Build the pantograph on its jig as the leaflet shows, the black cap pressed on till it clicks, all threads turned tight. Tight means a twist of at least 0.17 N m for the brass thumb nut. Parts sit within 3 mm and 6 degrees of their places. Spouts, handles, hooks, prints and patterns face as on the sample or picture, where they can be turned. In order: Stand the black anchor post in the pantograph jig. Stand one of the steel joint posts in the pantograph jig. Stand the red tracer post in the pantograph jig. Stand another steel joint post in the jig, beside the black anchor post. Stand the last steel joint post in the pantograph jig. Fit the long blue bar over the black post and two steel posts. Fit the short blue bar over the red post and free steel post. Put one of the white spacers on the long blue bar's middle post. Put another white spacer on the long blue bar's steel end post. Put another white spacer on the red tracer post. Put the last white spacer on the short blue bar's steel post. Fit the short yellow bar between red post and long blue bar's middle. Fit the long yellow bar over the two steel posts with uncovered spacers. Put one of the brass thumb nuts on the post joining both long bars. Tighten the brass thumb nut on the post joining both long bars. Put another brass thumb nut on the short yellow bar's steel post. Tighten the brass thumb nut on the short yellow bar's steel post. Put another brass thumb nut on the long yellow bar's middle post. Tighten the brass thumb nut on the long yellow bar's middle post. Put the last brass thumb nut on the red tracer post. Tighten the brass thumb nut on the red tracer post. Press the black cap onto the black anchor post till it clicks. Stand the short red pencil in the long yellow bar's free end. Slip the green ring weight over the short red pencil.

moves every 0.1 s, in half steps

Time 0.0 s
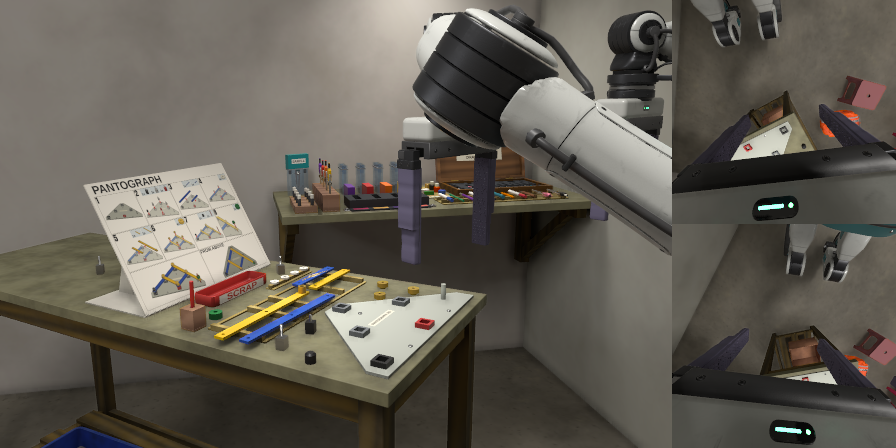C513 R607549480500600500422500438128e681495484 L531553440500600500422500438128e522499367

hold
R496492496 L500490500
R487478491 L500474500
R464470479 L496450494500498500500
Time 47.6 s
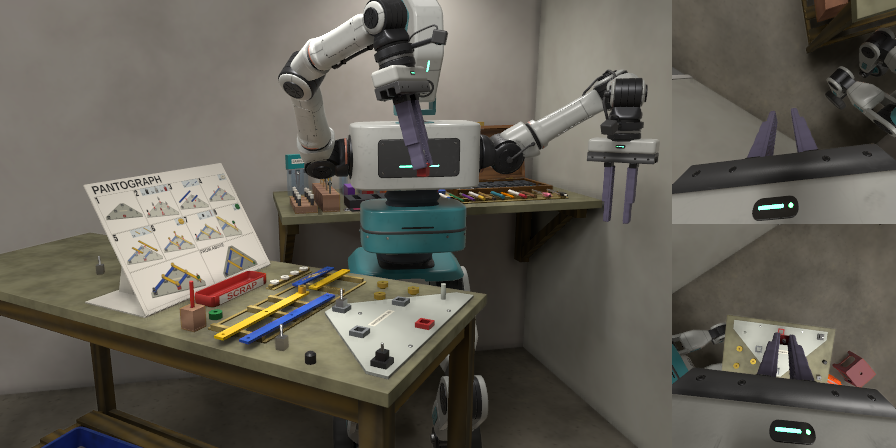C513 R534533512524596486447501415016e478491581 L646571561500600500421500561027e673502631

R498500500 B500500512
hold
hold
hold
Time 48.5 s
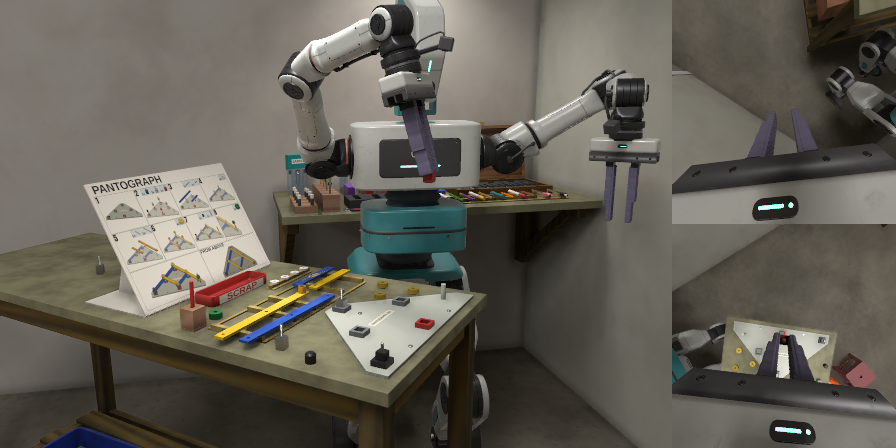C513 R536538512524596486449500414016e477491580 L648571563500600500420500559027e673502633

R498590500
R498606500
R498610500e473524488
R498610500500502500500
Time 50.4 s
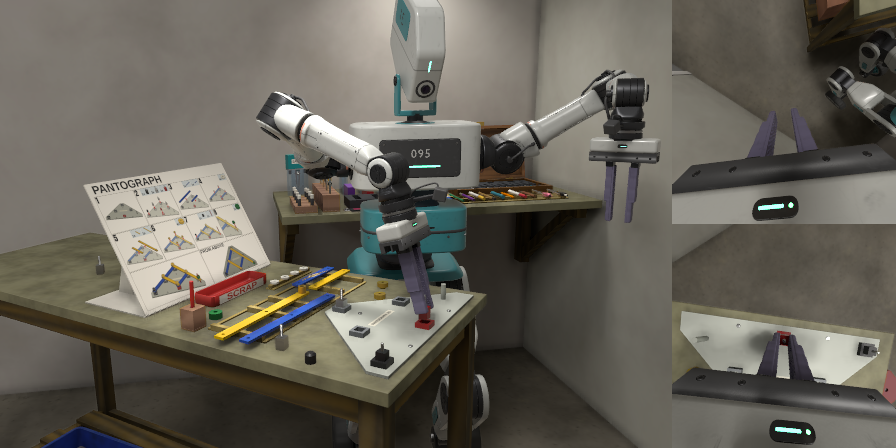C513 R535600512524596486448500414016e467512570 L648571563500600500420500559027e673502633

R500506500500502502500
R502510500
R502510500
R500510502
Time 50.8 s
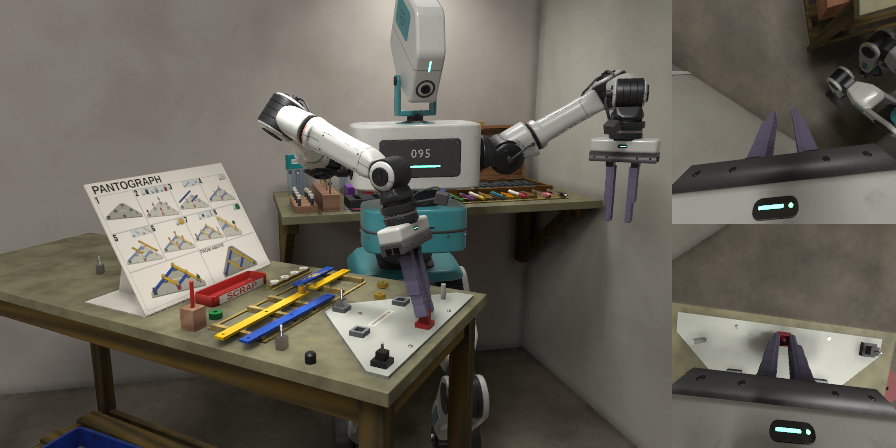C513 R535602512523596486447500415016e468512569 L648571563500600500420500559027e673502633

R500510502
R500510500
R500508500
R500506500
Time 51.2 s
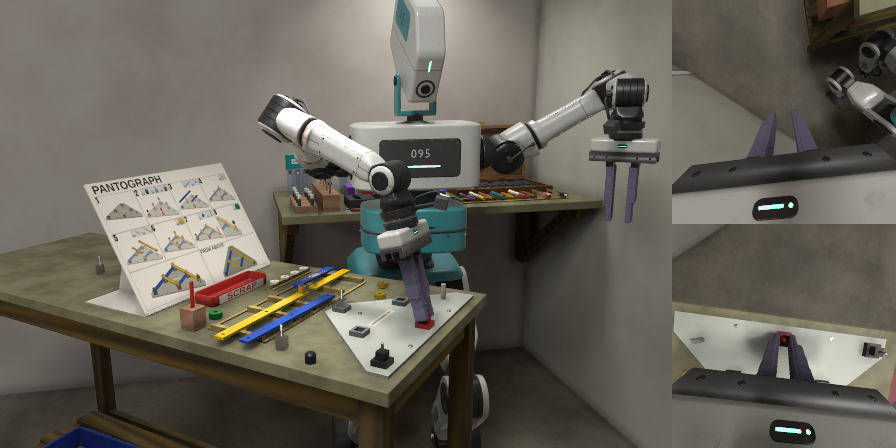C513 R535604512523596486447500415016e468513569 L648571563500600500420500559027e673502633

hold
hold
R500502500502498500511
hold
R500502500500500500500
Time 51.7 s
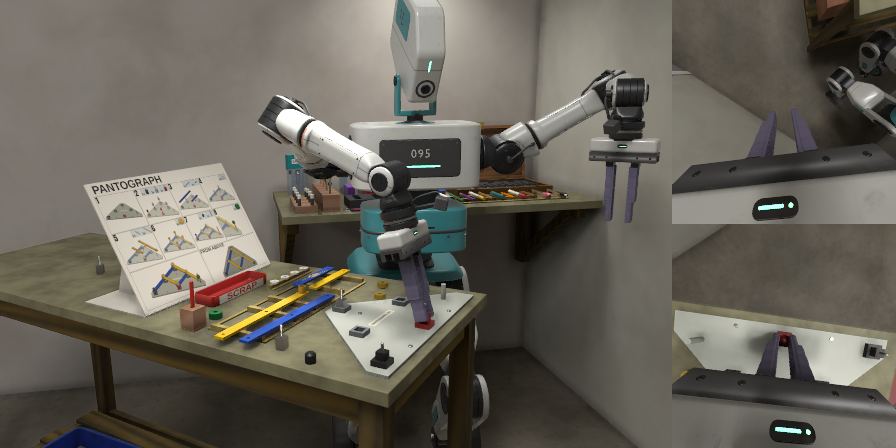C513 R535604512523596487448501414027e468514568 L648571563500600500420500559027e673502633

hold
hold
hold
R500484498
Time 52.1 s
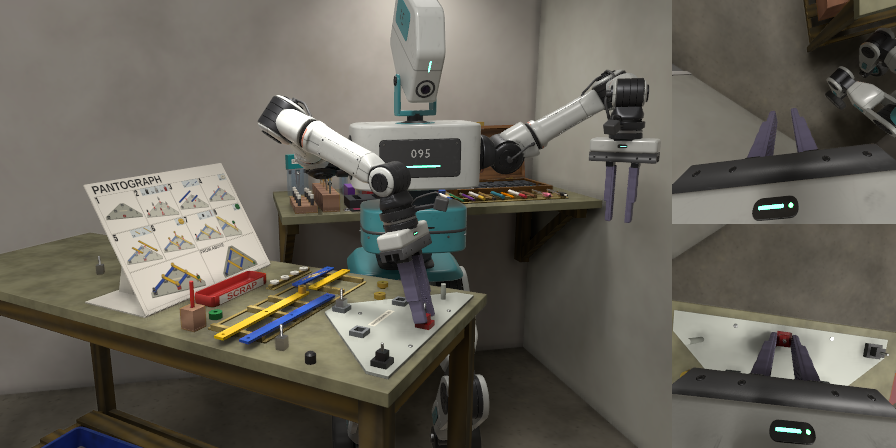C513 R535605512523596487448501415027e468514569 L648571563500600500420500559027e673502633

R500466498
R492446499
R480436496502500502500
R449448486504498506500
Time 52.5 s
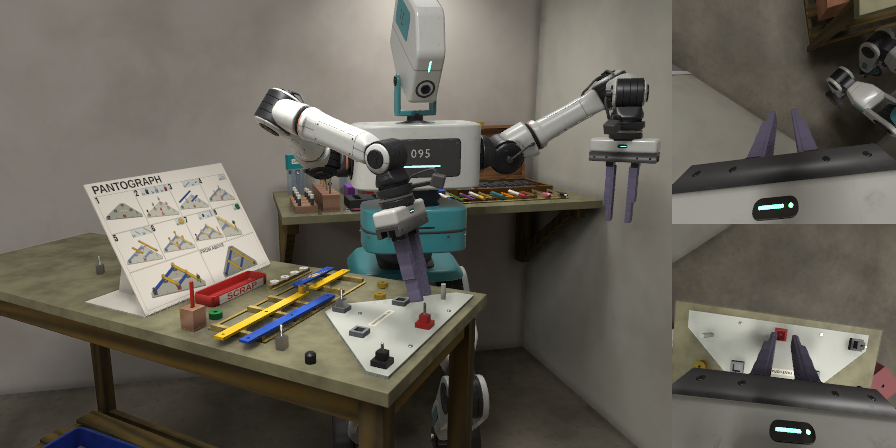C513 R533594511523596487448501415027e466510571 L648571563500600500420500559027e673502633

R420472478505494510503
R406488473505494510500
R402496473505494510504
R402500473507494512500e484508503
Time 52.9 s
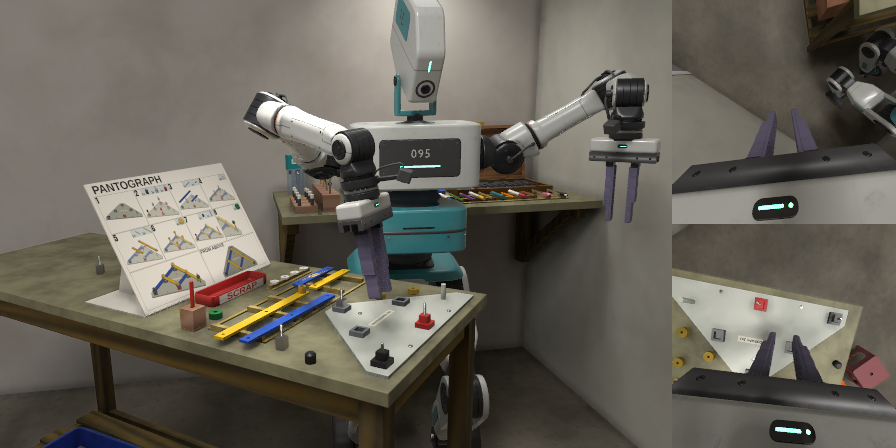C513 R511590505516598492452500412031e460511572 L648571563500600500420500559027e673502633

R402502473507494512500
R402500471505496512500
R402500471505496512503e488530495
R402502473505494512500
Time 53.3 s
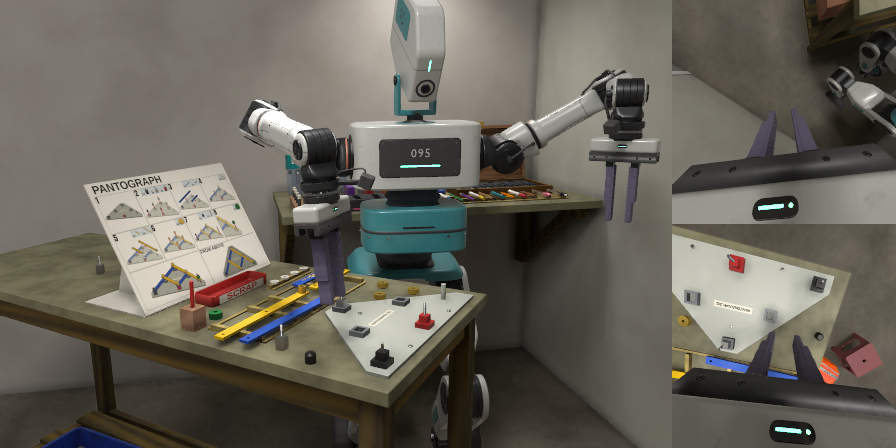C513 R490590499508600497456501410034e457515571 L648571563500600500420500559027e673502633

R402506473505494512500
R410508473503496512500
R422516478503496512500
R449522486
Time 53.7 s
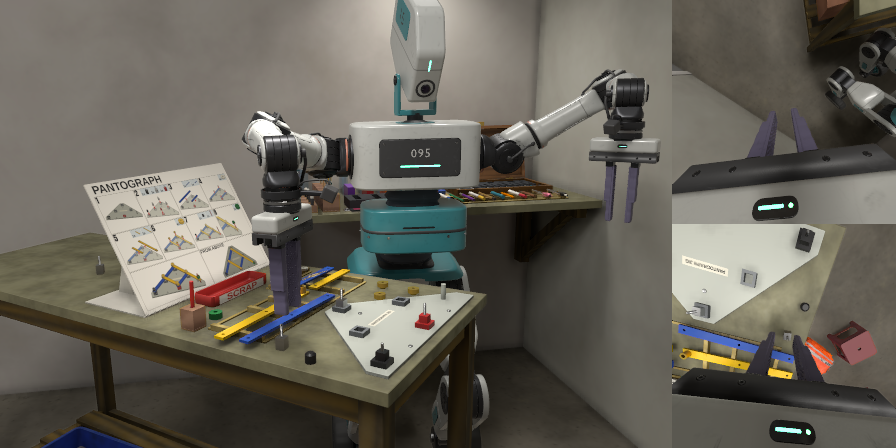C513 R471593494501600500459500409034e459521569 L648571563500600500420500559027e673502633

R475524492500498504500
R490516497
R498506498
hold
hold
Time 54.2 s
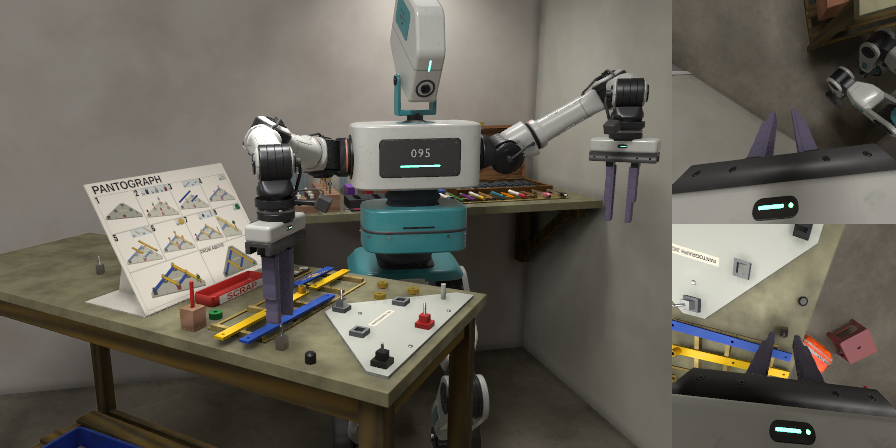C513 R469595494500600500459500409034e459524568 L648571563500600500420500559027e673502633

hold
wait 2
R502512500
R502526500500498500500
R500538500
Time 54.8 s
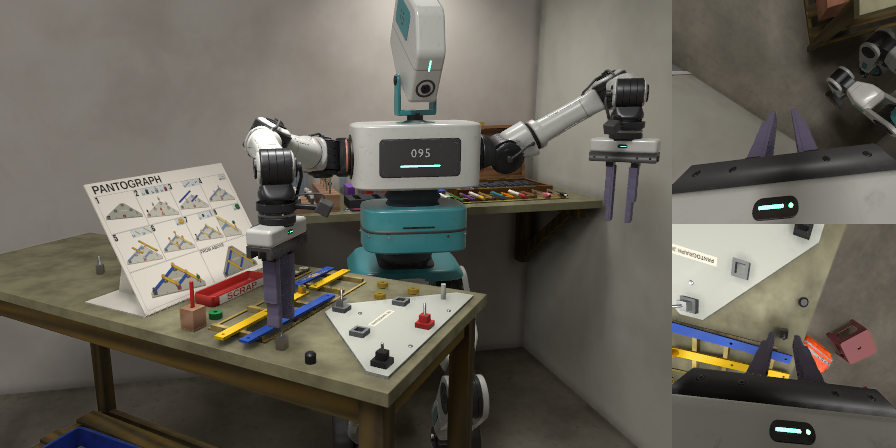C513 R470598494500600500460500408034e459525568 L648571563500600500420500559027e673502633

R500540500
R502538500
R500530500
R500516498
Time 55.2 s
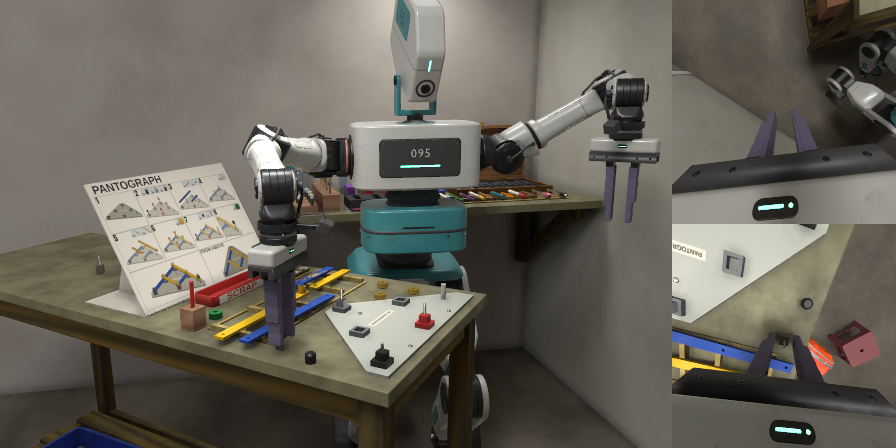C513 R470606494500600500460500408034e458528567 L648571563500600500420500559027e673502633

R500506500
hold
R500500500500500498466
hold
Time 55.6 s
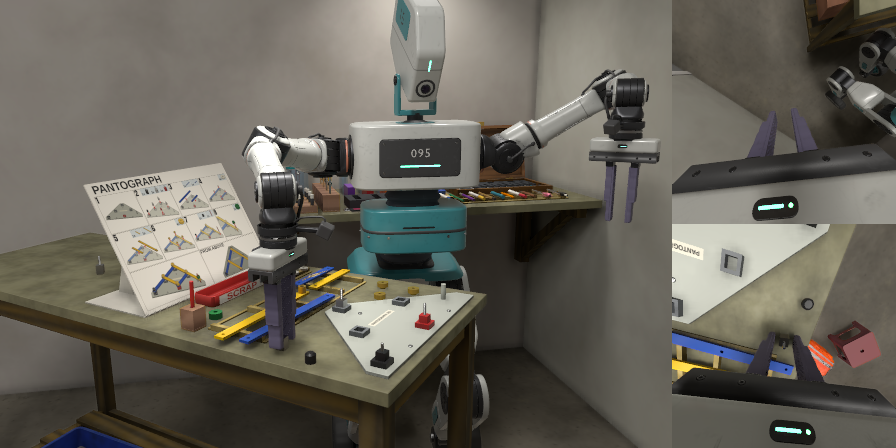C513 R470607494500600500460500408034e458529567 L648571563500600500420500559027e673502633

R500500500500500500500
hold
hold
hold
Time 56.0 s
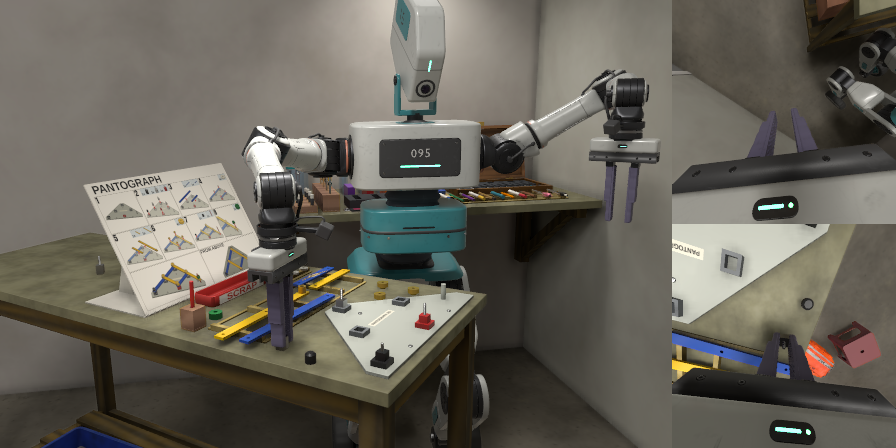C513 R470607494500600500460500408016e458529567 L648571563500600500420500559027e673502633

hold
hold
R500484500
R502468500
R521452506500502500500
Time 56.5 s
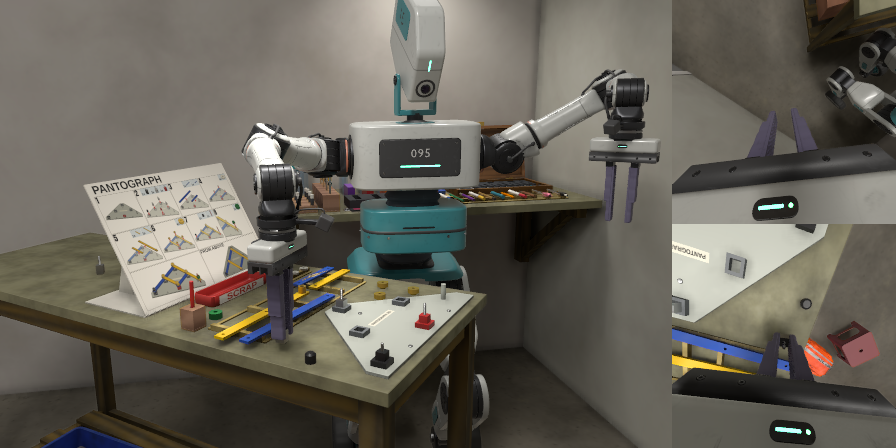C513 R470602494500600500460500408016e458527567 L648571563500600500420500559027e673502633

R545448515500504500500
R570460523500508500500e509458507
R586478528500510500500
R595492531502510500500
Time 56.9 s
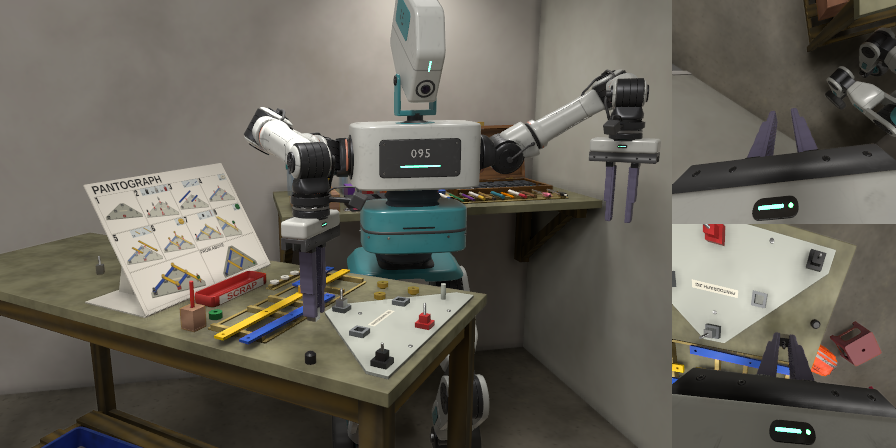C513 R484595498500600499455499411016e460519569 L648571563500600500420500559027e673502633

R594502529502512500500
R586512526500510498500
R570518523500508498500
R541524513
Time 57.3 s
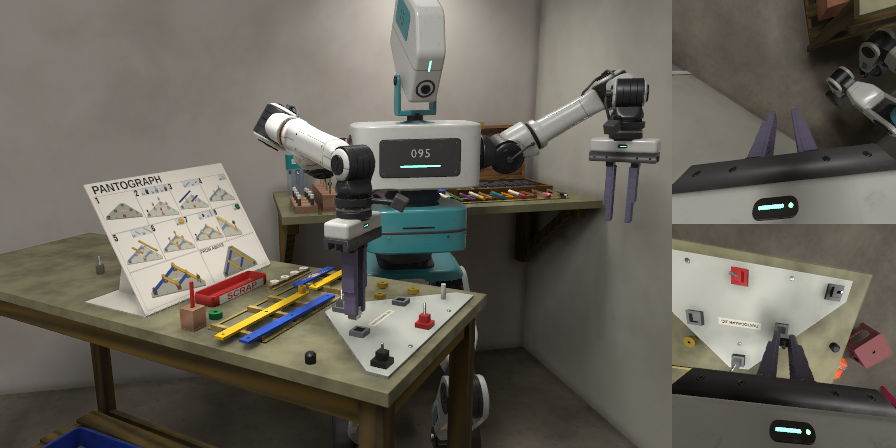C513 R503598504500600500448500414016e465517568 L648571563500600500420500559027e673502633

R516528505
R502518500
R498506500
hold
R500500500
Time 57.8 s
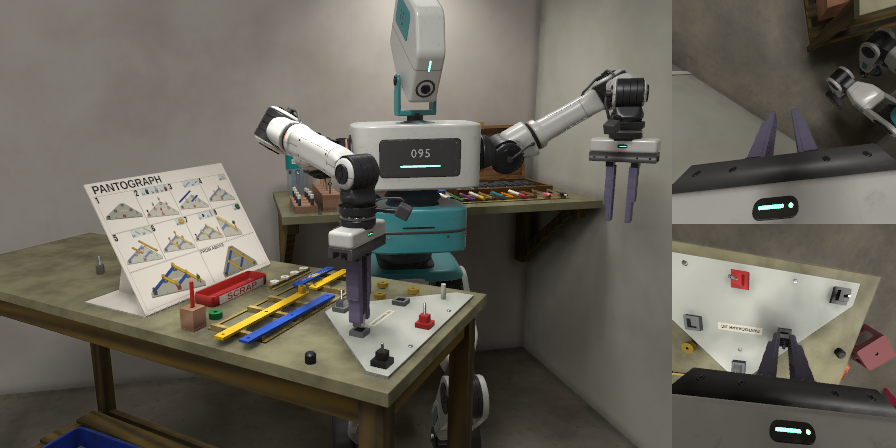C513 R504601504500600500448500414016e466519567 L648571563500600500420500559027e673502633

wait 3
R500502500
R502506500500502500500
R502508500
R502508500
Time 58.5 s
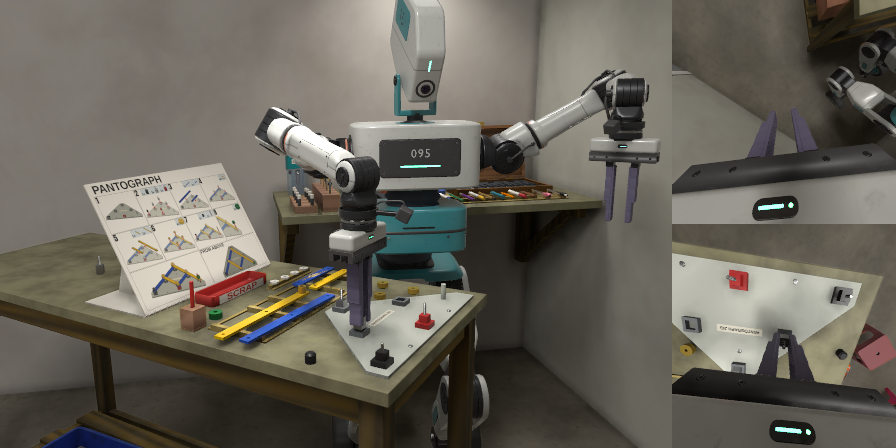C513 R505603504500600500448500415016e466519567 L648571563500600500420500559027e673502633

R500508500
R500510500
R500510500
R500510500
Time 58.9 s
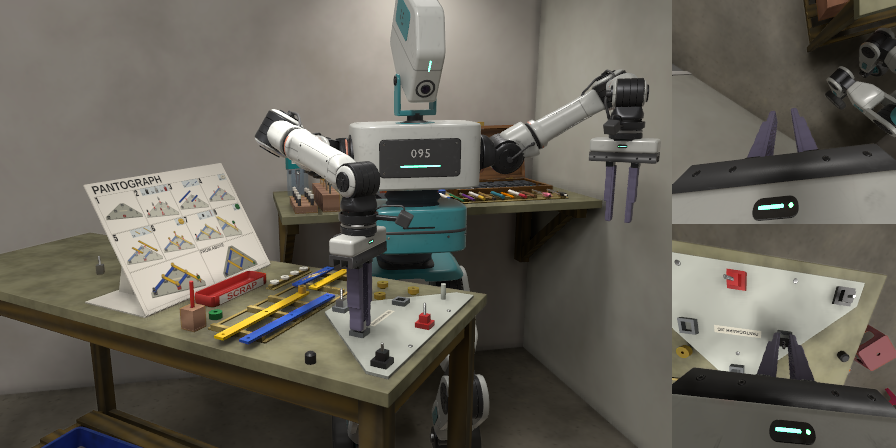C513 R505605504500600500448500415016e466520567 L648571563500600500420500559027e673502633

hold
R500504500
hold
hold
R500502500500500500511
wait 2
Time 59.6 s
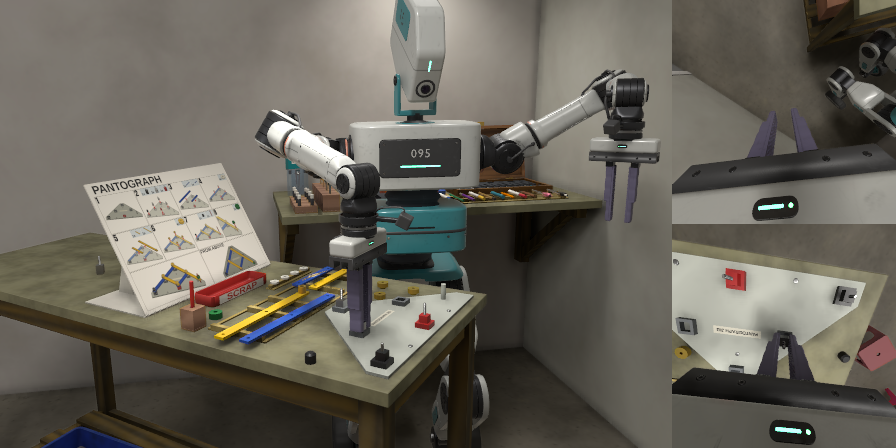C513 R505605504500600500448500415016e466521566 L648571563500600500420500559027e673502633

hold
hold
hold
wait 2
R500496500e502490502 L500496500
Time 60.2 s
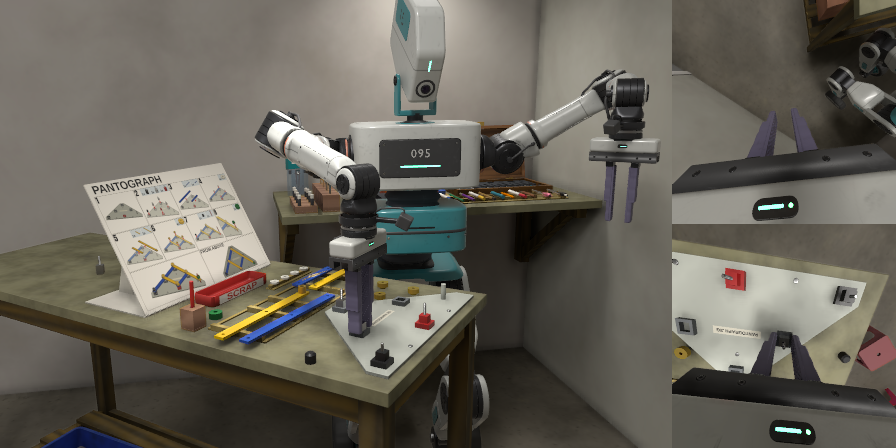C513 R505605504500600500448500415027e466521566 L648571563500600500420500559027e673502633

R500486500e504480502 L500486500e500486500
R500472500e502468500 L500472500e500472500
R500458500e500460500 L500460500e500460500
R500448500e498454502 L500450500e498454500
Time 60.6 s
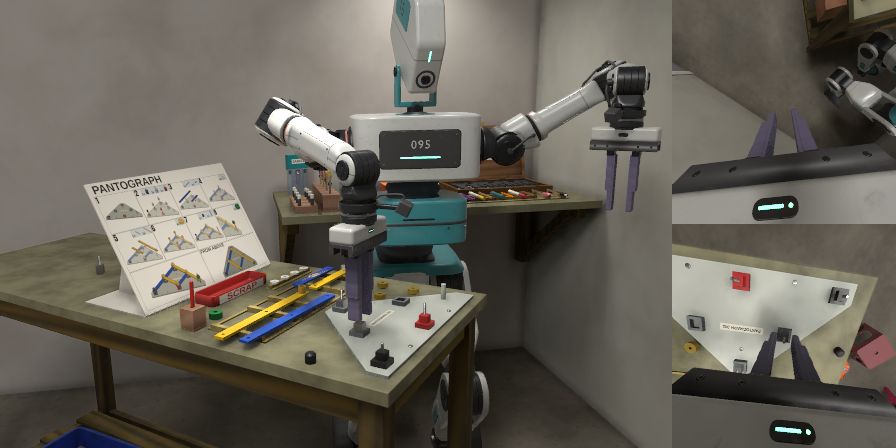C513 R505600504500600500448500415027e466514567 L648565563500600500420500559027e673496633

R500450500e500456502 L500450500e498456500
R500456500e500460500 L500456500e500460500
R500462500e500460500 L500462500e500460500
R500460500e500460500 L500460500e500458500
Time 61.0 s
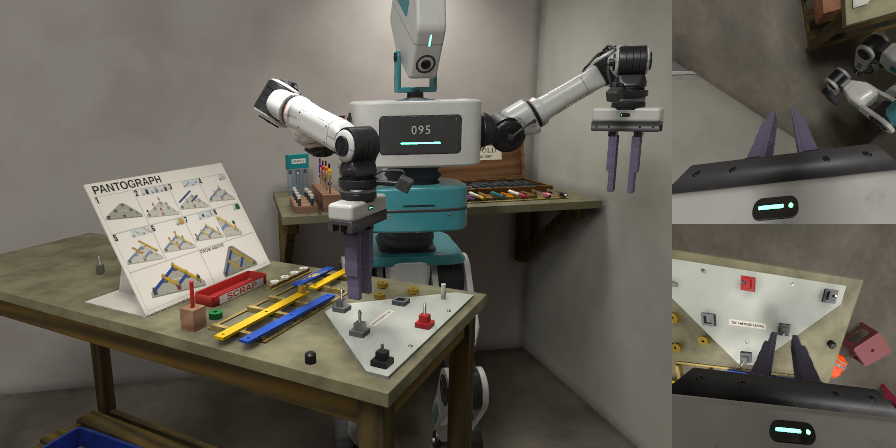C513 R505588504500600500448500415027e466505567 L648554563500600500420500559027e673487633

R500460500e500460500 L500460500e500458500
R500462500e500460500 L500460500e500460500
R500462500e500460500 L500460500e500460500
R500460500e500460500 L500460500e500460500
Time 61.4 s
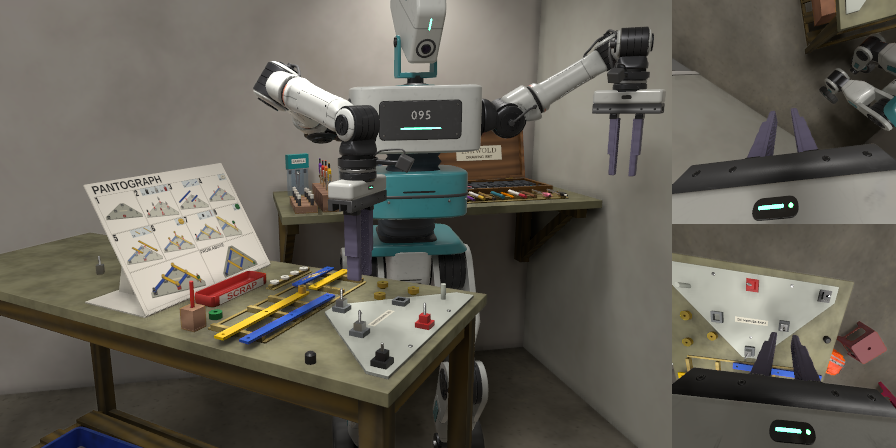C513 R505579504500600500448500415027e466496567 L648545563500600500420500559027e673478633

R500464500e500462500 L500466500e502462500
R500478500e500470498 L500478500e504470500
R500492500
hold
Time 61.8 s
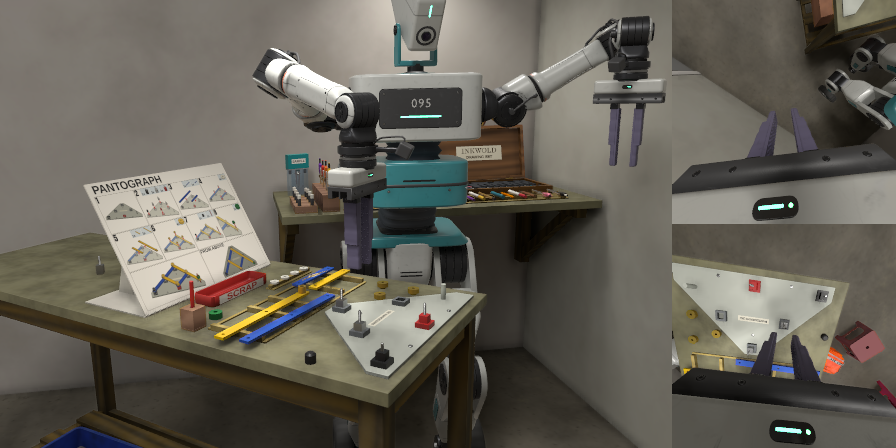C513 R505576504500600500448500415027e466490566 L648541563500600500420500559027e673471633

hold
hold
hold
B500500498
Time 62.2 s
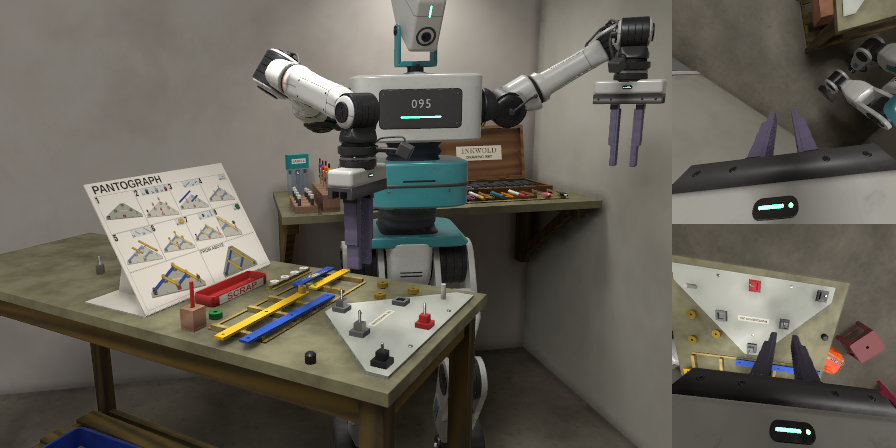C513 R505576504500600500448500415027e466490566 L648541563500600500420500559027e673472633

B500500486
B500500469
R496500500 L498498498 B500500452
B500500443
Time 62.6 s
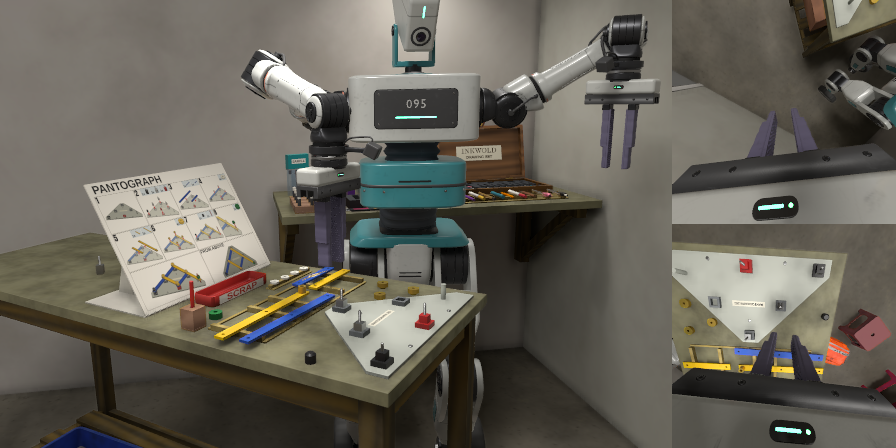C513 R489575510500600500439500421027e459490574 L637541552500600500426500568027e671472622

R496500500 L498500498 B500500443
B500500451
R502500500 B500500466
L502500502 B500500484
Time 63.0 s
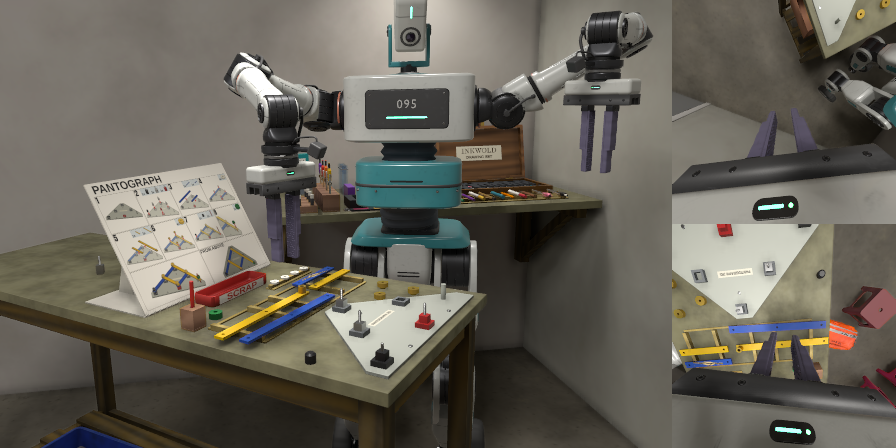C513 R470576518501600500429500430027e448490588 L623541541500600500436500577027e665471604

R506500500 L504500502
hold
hold
hold
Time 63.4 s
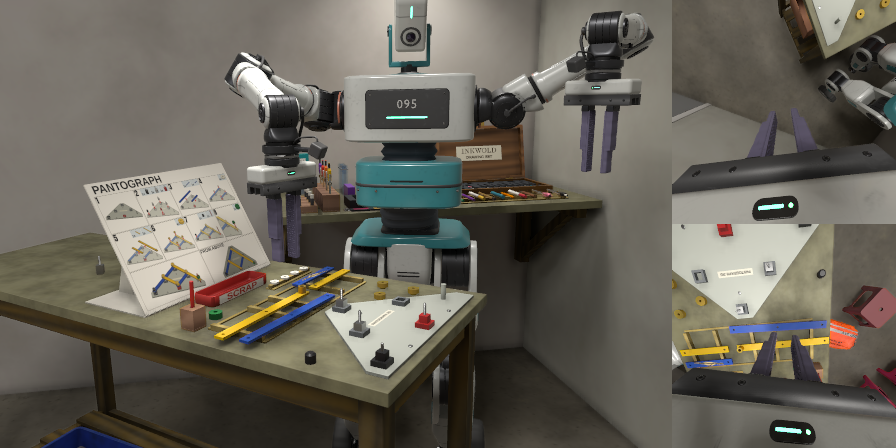C513 R471576518500600500429500430027e448490588 L624541541500600500436500577027e665472604

R489492509500502500500
R473484520500504500500
R454472534500506500500e453484538
R437464547500510500500e438488549
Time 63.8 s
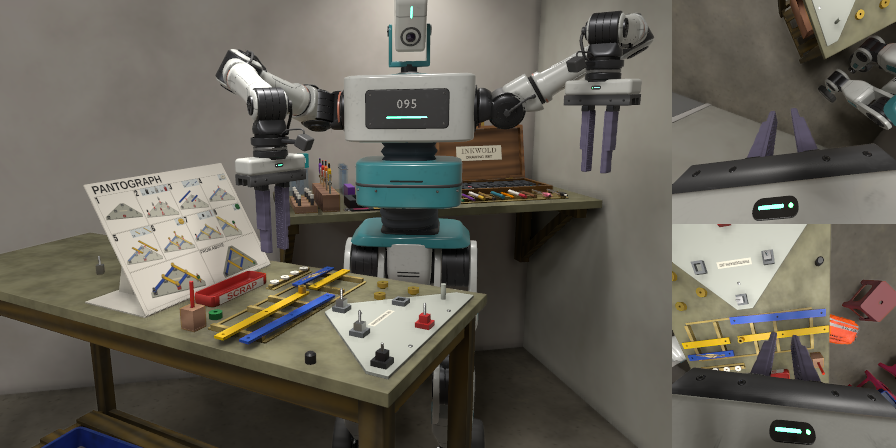C513 R464571524500600500426500432027e442488592 L624541541500600500436500577027e665472604

R428456554500512500500
R424454556502512500500
R424454558502510500500
R426456558502510500500
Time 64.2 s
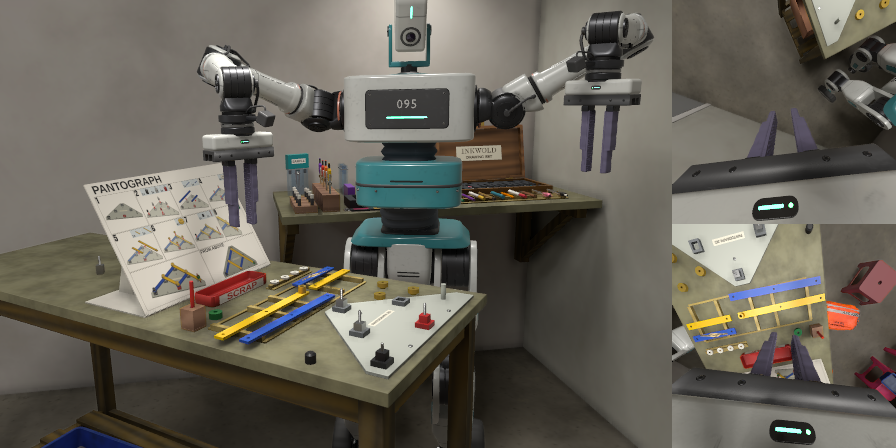C513 R447561536501600499421500439027e429484607 L624541541500600500436500577027e665472604

R424454558502512500500e451504566
R422454558502512500500
R422454558502512500500
R424454556500512502500
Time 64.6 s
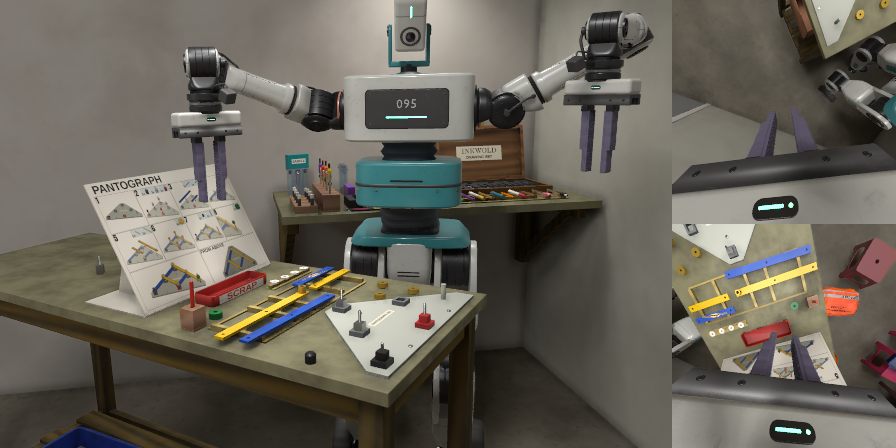C513 R430551549501600499416500446027e419485622 L624541541500600500436500577027e665472604

R424454556500512502500
R422456558502512500500
R420460558502510500500
R420466558502510502500e486506549
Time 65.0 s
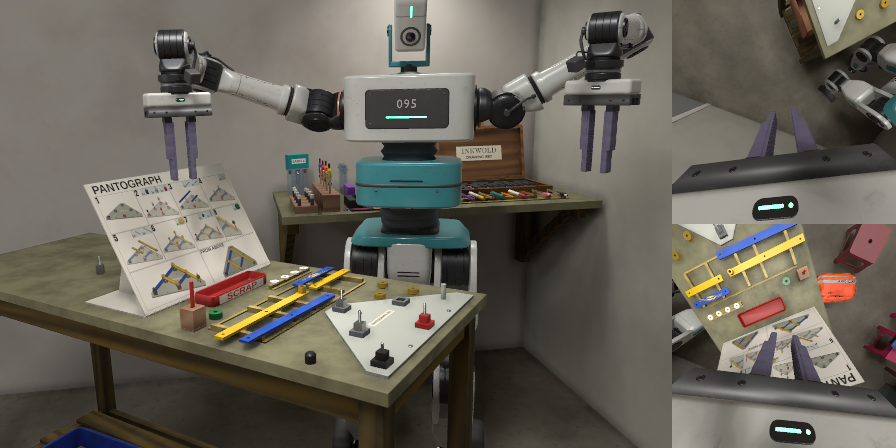C513 R413542562501600499412500453027e414487635 L624541541500600500436500577027e665472604

R420470560502510502500e488508547
R418476562502508500500e487516545
R416482563502508500500e489520539
R414488563502508502500e491520535
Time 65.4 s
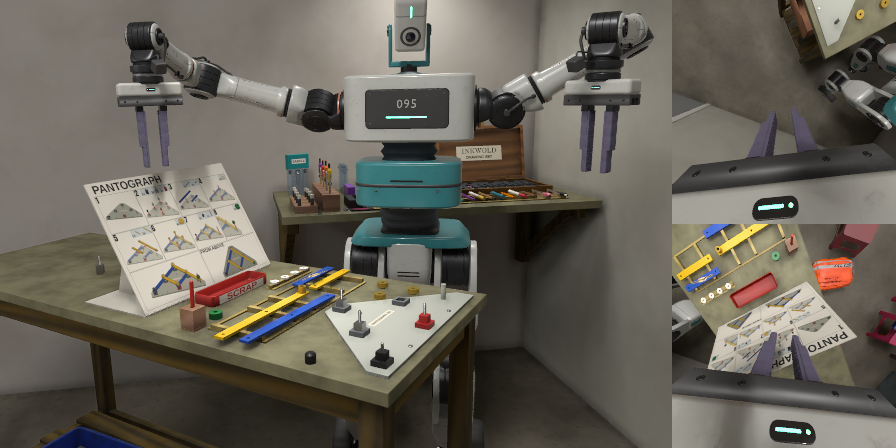C513 R395537575501600500409501460027e411490645 L624541541500600500436500577027e665472604

R414492563500506502500e492518533
R416496563500506502500
R416504563502506502500
R414512561502506502500
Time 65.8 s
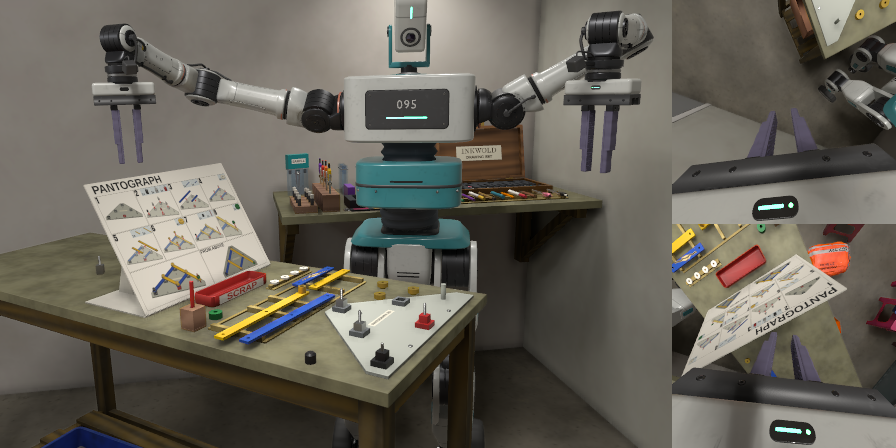C513 R377537589501600500407501464027e409494651 L624541541500600500436500577027e665472604

R416524561500508502500
R422538558500508502503
R428554552500508502500
R435568545502510502504
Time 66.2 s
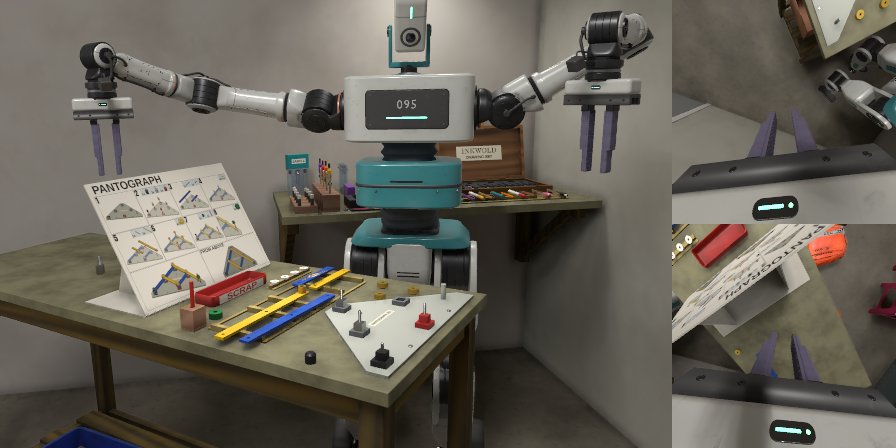C513 R360546601501600499405500470028e408499655 L624541541500600500436500577027e665472604

R445580540502510502500
R452588534500510502500
R458592529500510500500
R464594527500508500503
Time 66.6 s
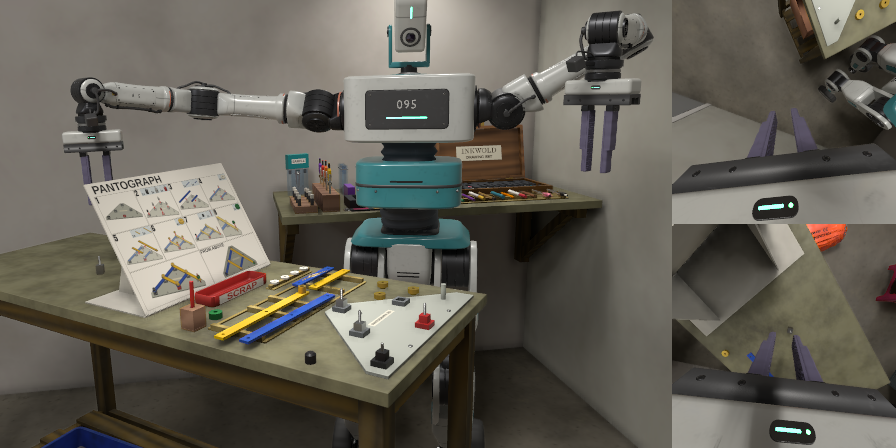C513 R350566609501600500403501477034e408505656 L624541541500600500436500577027e665472604

R468596523500508502500
R471598520500508502500
R477594514498506502500
R483588509498504502500e499526482 Le500498500
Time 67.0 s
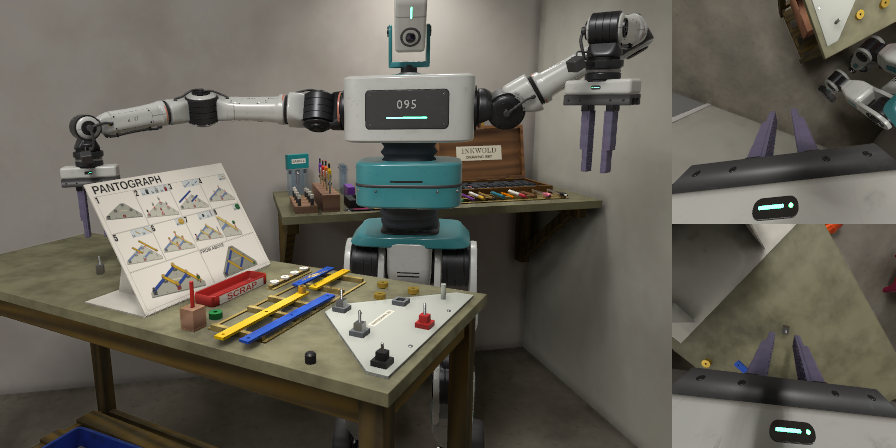C513 R345587613500600500402500482034e408508653 L624541541500600500436500577027e665472604

R490568507
R496550504
R498524500
R500506500
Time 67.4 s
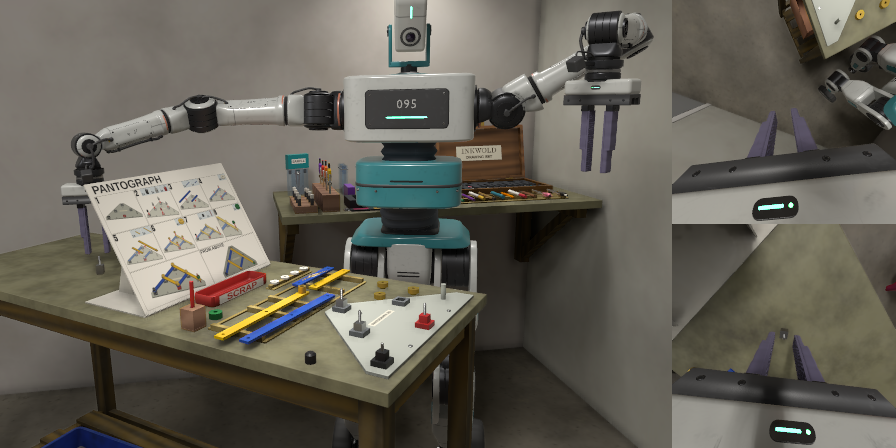C513 R344596613500600500402500482034e407512650 L624541541500600500436500577027e665472604

hold
hold
hold
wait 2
R500512502500502500500
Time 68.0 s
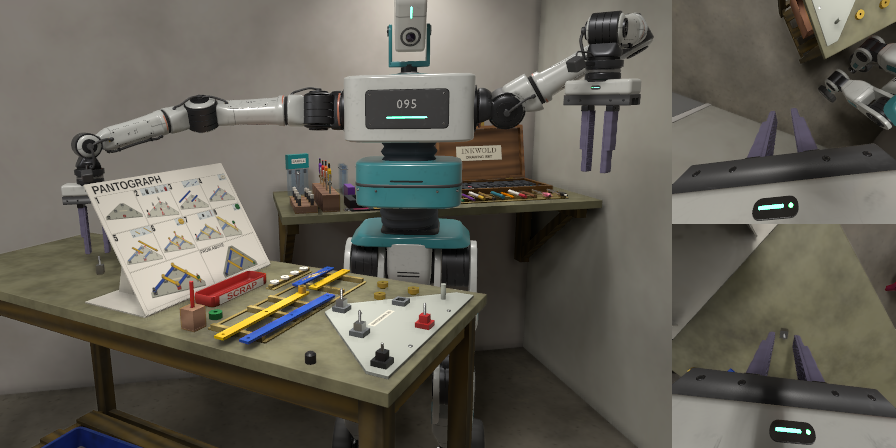C513 R344596613500600500402500482034e407512650 L624541541500600500436500577027e665472604

R498526502
R498536502
R498540502
R500538500
